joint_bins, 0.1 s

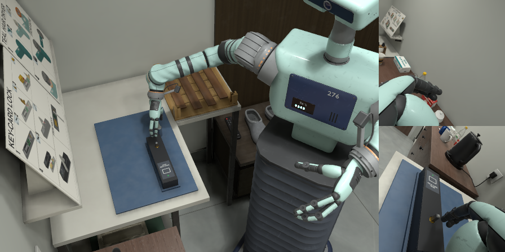R joints -43 37 38 93 113 -77 -51, 111 -571 101, 0 1 -100, 94 35 0, 81, tips 13 -8 104, 18 86 105, 4 87 105. L joints 82 71 -44 120 -133 73 -67, 481 94 619, 33 -87 -37, -89 -42 19, 81, tips 13 10 103, 18 -89 104, 3 -89 105. Torso joints 388. Base. Camera 965 190 1261, -57 -41 -72, -56 83 -3

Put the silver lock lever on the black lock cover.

125 124 130 132 119 138 138 255 128 128 128 128 128 128 128 128 128 128 128 128 128 128 128 128 255 128 128 128 128 128 128 128 128 128 128 128 128 128
